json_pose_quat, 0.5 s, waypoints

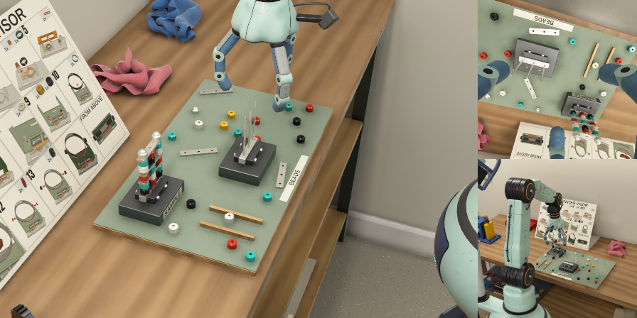R 386 49 212, -1 0 -100, 26 97 -1, 96, tips 0 -60 147, 47 27 147, -47 27 147. Base. Camera 112 955 815, 25 -74 -62, -94 -35 4
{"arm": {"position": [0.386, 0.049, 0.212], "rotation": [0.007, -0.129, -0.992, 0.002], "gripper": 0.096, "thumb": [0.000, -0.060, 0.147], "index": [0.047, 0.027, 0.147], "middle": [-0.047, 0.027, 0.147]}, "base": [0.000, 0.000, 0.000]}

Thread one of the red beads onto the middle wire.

{"arm": {"position": [0.389, 0.053, 0.187], "rotation": [0.005, -0.154, -0.988, 0.003], "gripper": 0.077, "thumb": [0.000, -0.052, 0.146], "index": [0.035, 0.020, 0.146], "middle": [-0.035, 0.021, 0.146]}}
